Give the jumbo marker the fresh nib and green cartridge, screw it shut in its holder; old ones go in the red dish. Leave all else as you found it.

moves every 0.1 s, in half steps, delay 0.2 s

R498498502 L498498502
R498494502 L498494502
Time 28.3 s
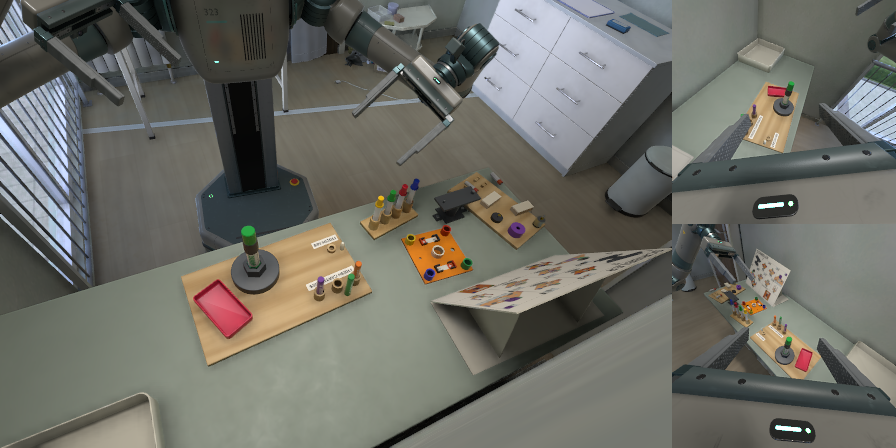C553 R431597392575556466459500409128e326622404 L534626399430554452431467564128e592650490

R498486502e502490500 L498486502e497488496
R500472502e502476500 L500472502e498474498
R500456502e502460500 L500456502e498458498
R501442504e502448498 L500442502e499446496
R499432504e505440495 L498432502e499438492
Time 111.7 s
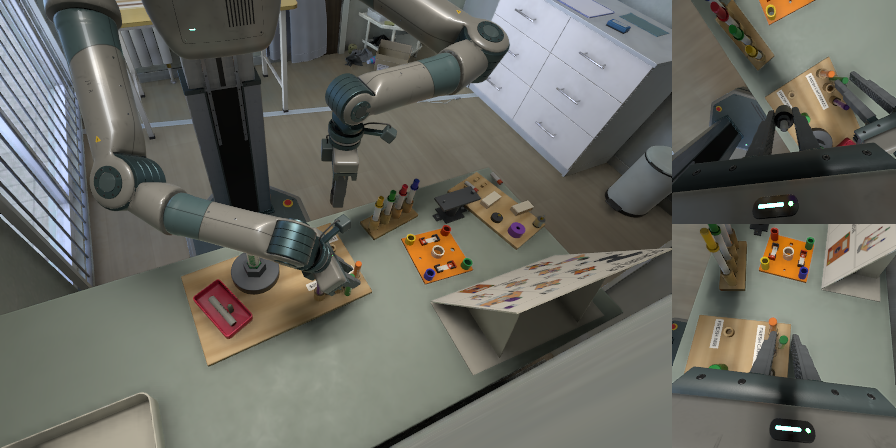C553 R528690352549584523542500409028e416635368 L517665390500600499507499400031e585595441

R498498500500500498483
hold
hold
R498498500500500500500
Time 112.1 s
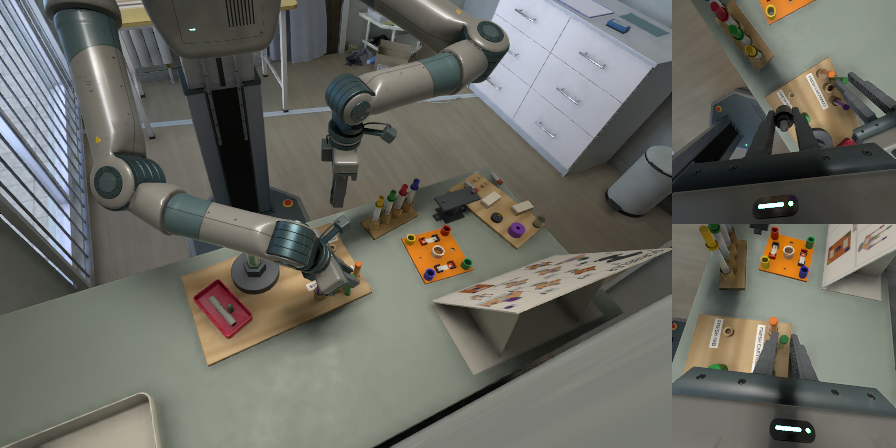C553 R528690352550584523542500409015e416635368 L517665390500600499507499400031e585595441

hold
hold
hold
hold
hold
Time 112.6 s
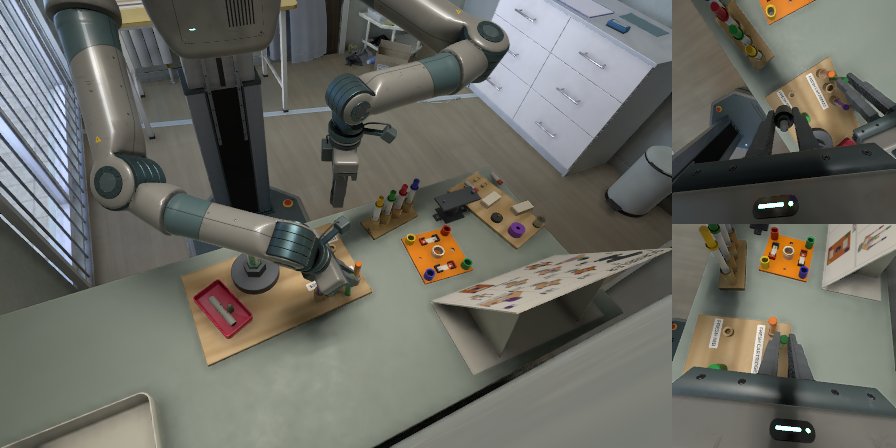C553 R528690352550584523542500409015e416635368 L517665390500600499507499400031e585595441

R496498501e505504505
hold
hold
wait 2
R496486503
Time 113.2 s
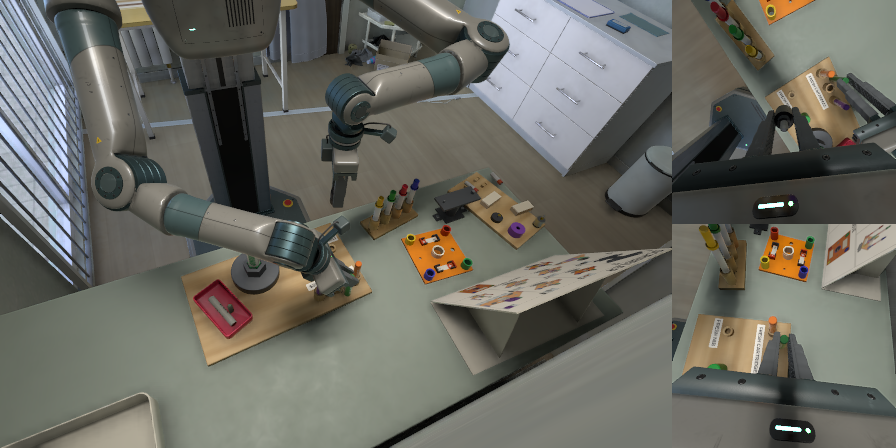C553 R528690352550584523542500409015e416636369 L517665390500600499507499400031e585595441

R496472503
R496446503
R492426501500502500500
R480410505500506500500
R461404509500514502500
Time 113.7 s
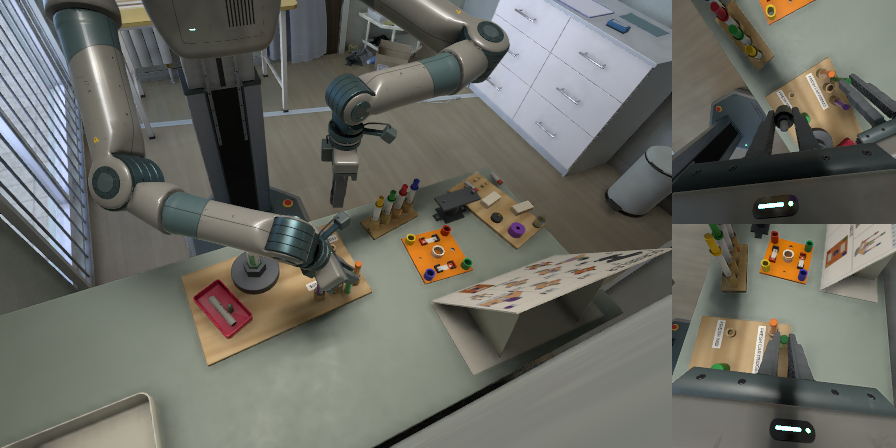C553 R528684352550584523542500409015e415634367 L517665390500600499507499400031e585595441

R437400512500522502500
R415400515500530502500e418498479
R400406520500534502500
R392418523500536502500
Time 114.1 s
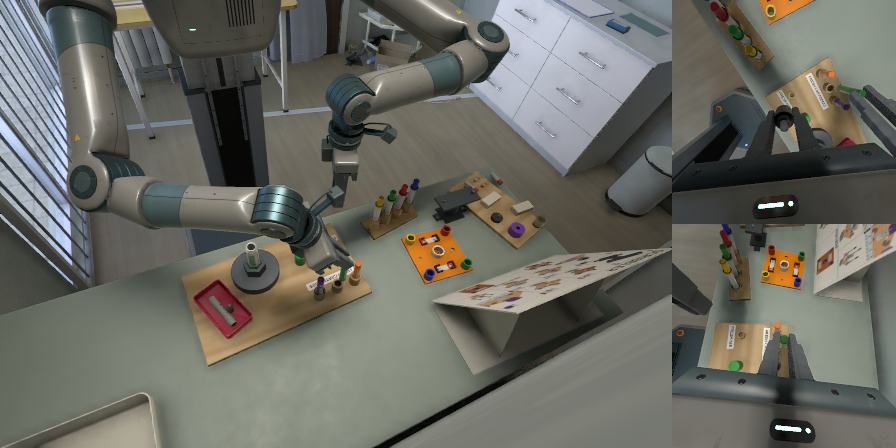C553 R520669353551584517532500405015e405631363 L517665390500600499507499400031e585595441

R384438524500536502500
R376460525500536502500
R369478528502536500500
R363486529502536500500
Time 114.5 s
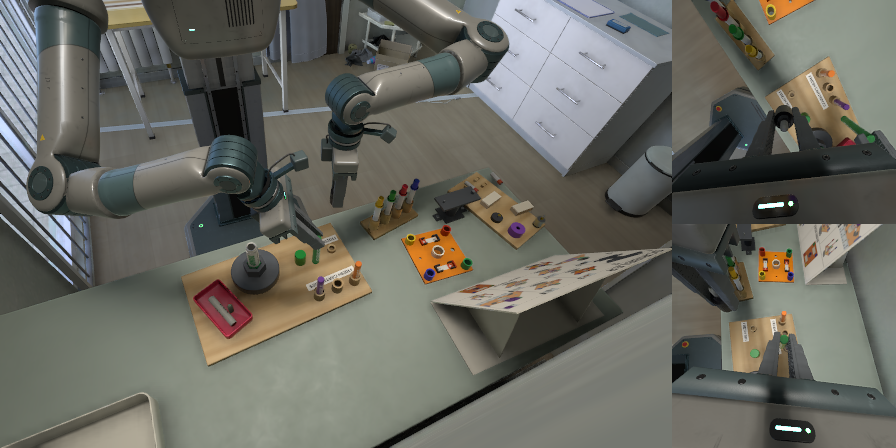C553 R502657356553585506512499401015e389633361 L517665390500600499507499400031e585595441

R361490529502536498500
R367490528502534498500
R386498525500530498500e396516538
R414504520500522498500
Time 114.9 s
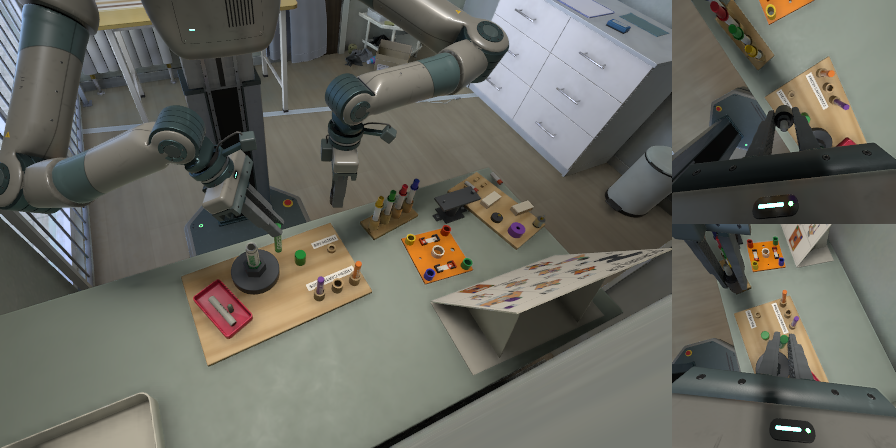C553 R481655360554584495492500400015e368636365 L517665390500600499507499400031e585595441

R447512513500514500500
R474512505
R490510503
hold
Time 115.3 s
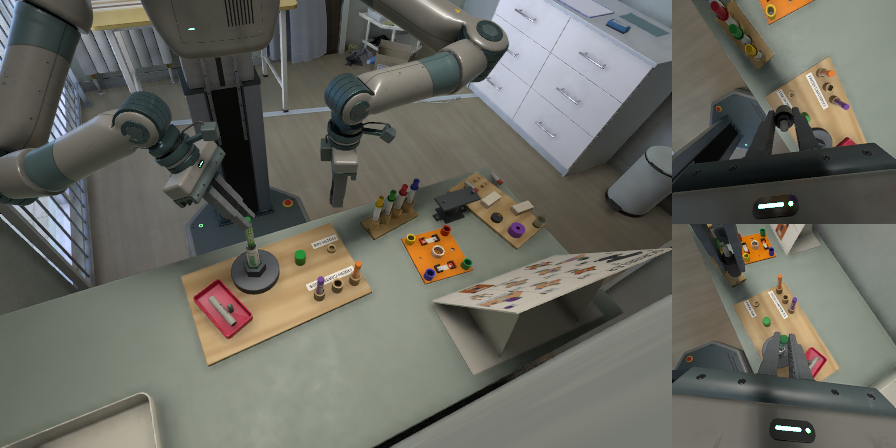C553 R470657363554584490482500402015e357637370 L517665390500600499507499400031e585595441

hold
hold
hold
hold
R500498502
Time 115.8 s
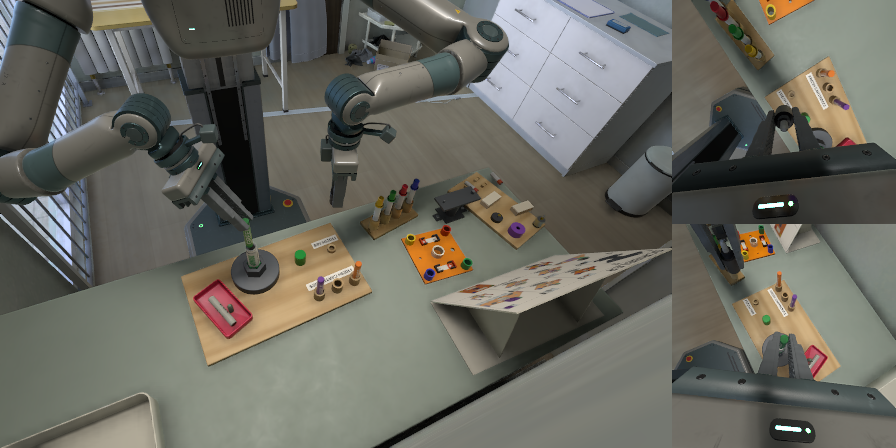C553 R469657363554584490482500402015e357638371 L517665390500600499507499400031e585595441

R502498502
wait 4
R500500502
hold
R500504502
R500506502
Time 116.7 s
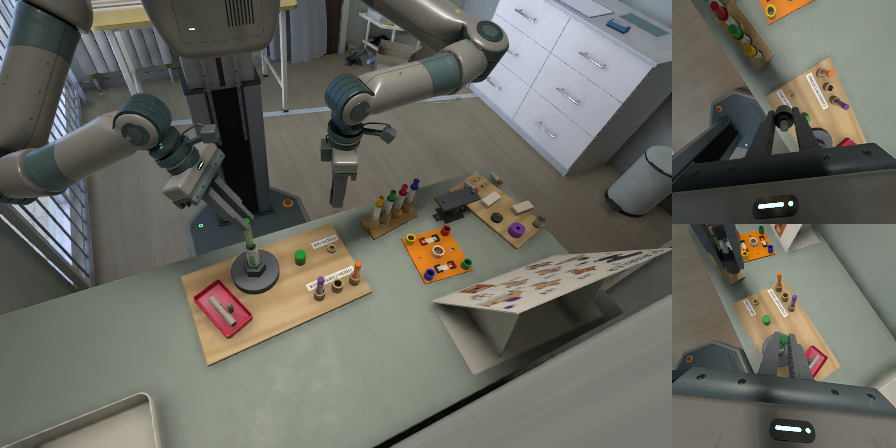C553 R470657363554584490482500402015e357638371 L517665390500600499507499400031e585595441

R500508502
R498510502
R498510502
R498510502
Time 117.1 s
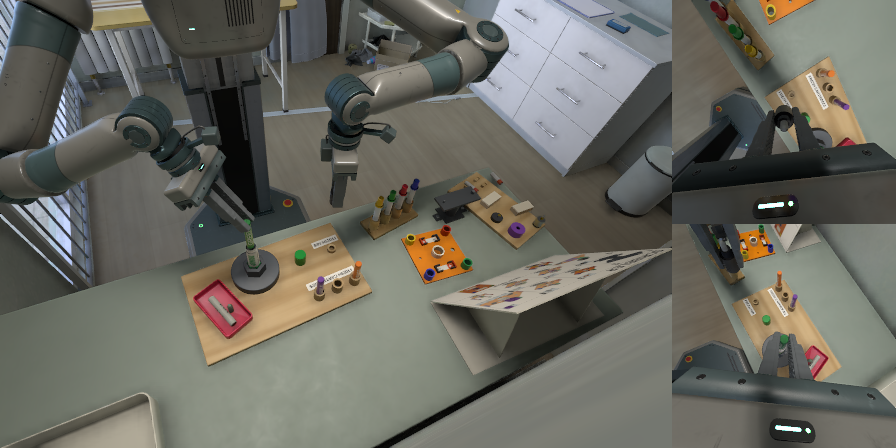C553 R470659363554584490482500402015e357639371 L517665390500600499507499400031e585595441

hold
R500504502
R500502502
hold
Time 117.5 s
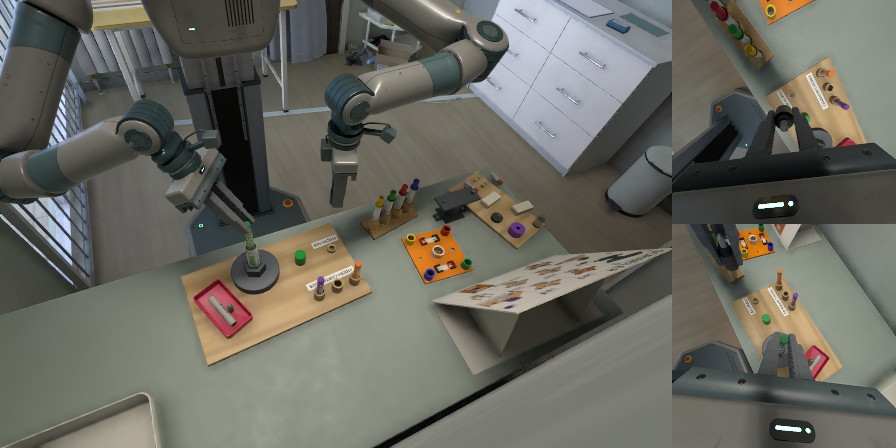C553 R470660363554584490482500402015e357639372 L517665390500600499507499400031e585595441

hold
hold
R498506502
R498514502
R498532502
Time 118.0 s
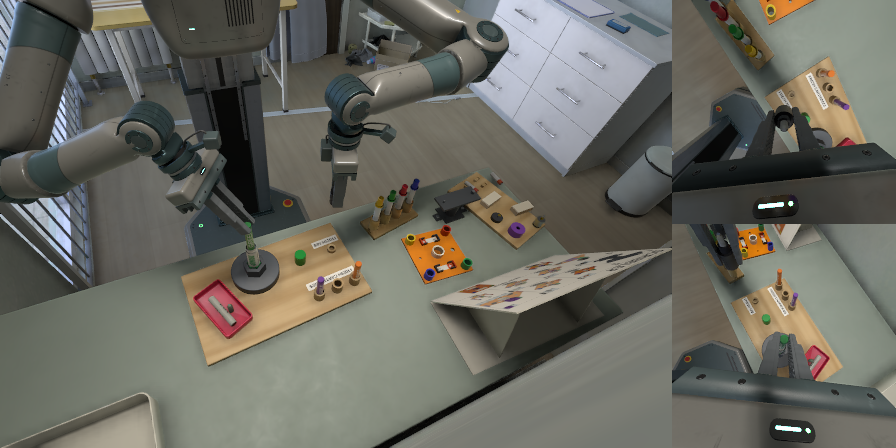C553 R470661363554584490482500402015e357639372 L517665390500600499507499400031e585595441

R498546502
R498558502
R498562502
R498556502
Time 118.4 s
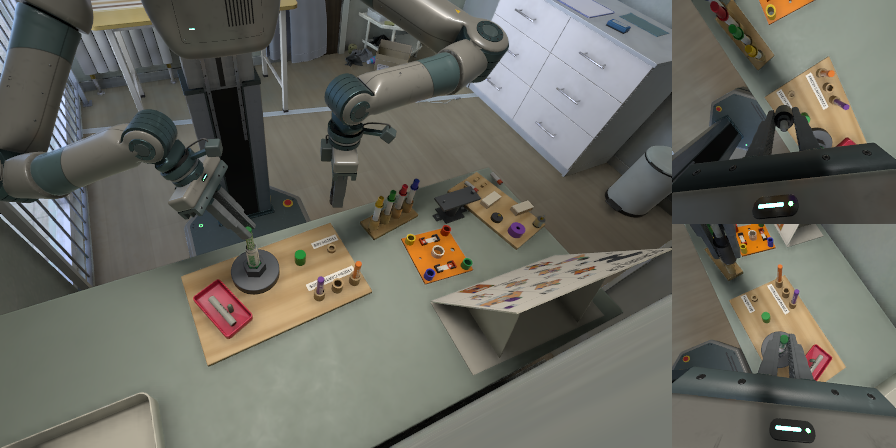C553 R470667363554584490482500402015e355642375 L517665390500600499507499400031e585595441

R498546502
R498530500
R498518500500500500527
R498508502
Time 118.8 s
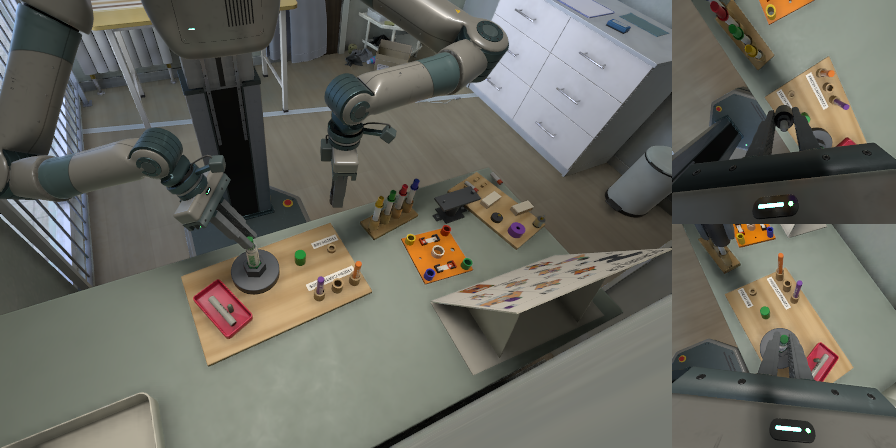C553 R470676363554584490482500402015e353645379 L517665390500600499507499400031e585595441

hold
hold
hold
hold
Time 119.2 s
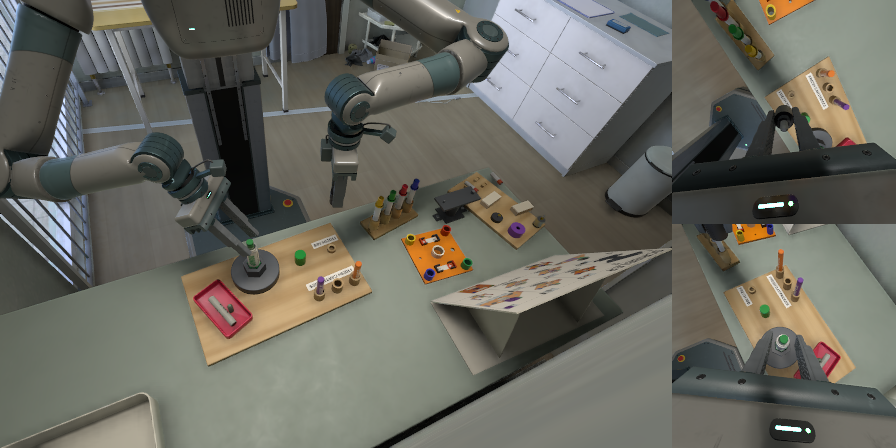C553 R470677363554584490482500402042e353645379 L517665390500600499507499400031e585595441

hold
R502502502499500494500 L485498494
R502508500498500488500 L468498484
R504518499497500478500 L437500466
R506526499494500471500 L411500451
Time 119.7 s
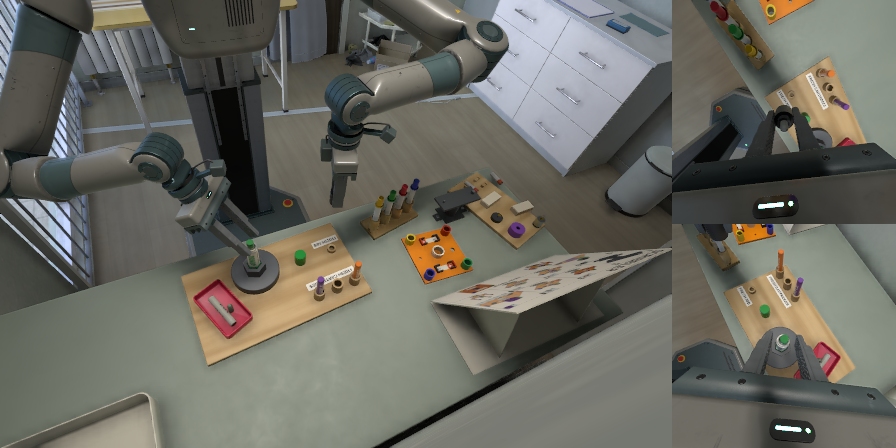C553 R470677363555583490482500402042e352646380 L516665389500600499507499400031e584595439

R508534499493500461500 L389500438
R508536501492500457500 L378500432e401510396
R508536499490500455500 L374500430e396506399
R508536501490502455500 L374500430
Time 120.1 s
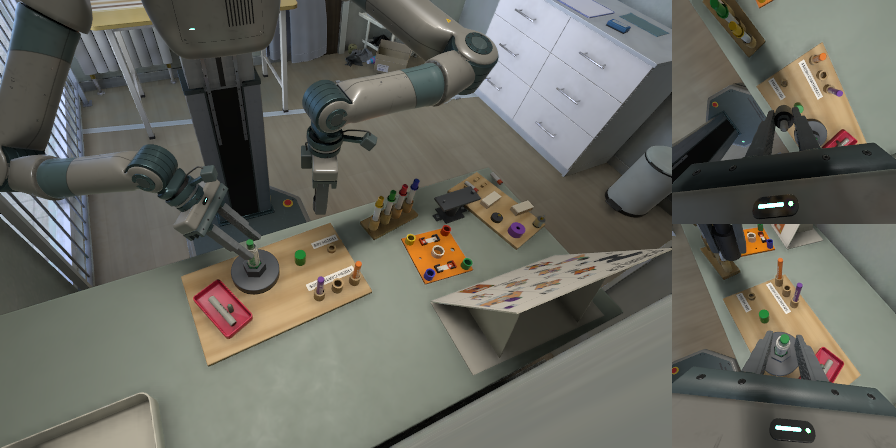C553 R471683362570571488482501402042e343649390 L500666380500600500507500400031e572598425

R508536501490502455500 L376502432
R506532501492502457500 L380504435
R504524499493500465500 L398508445
R502516500495500474500 L419514456
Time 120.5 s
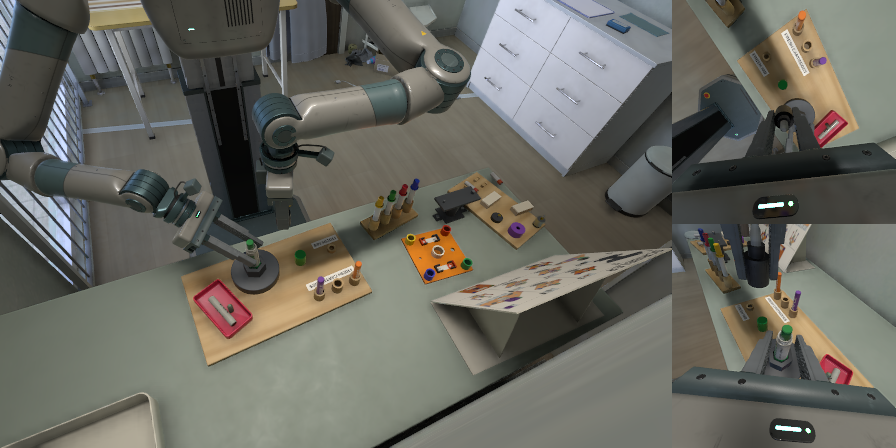C553 R473688362583554485482500402042e335652400 L482666370501600500507500400031e554599410

R502508500 L450518474
L476518487
hold
hold
